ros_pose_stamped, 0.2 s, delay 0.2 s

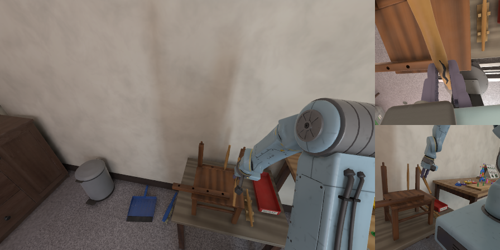R 508 63 881, 29 16 -94, 4 -99 -15, 15. Camera 27 203 1487, 81 17 -57, 20 -98 0
pose: {position: {x: 0.5084, y: 0.0633, z: 0.8812}, orientation: {x: -0.986, y: -0.008, z: -0.150, w: 0.078}}
gripper: {position: 0.0152}

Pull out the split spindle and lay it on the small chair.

pose: {position: {x: 0.5009, y: 0.0520, z: 0.8451}, orientation: {x: -0.998, y: 0.001, z: 0.002, w: 0.056}}
gripper: {position: 0.0004}
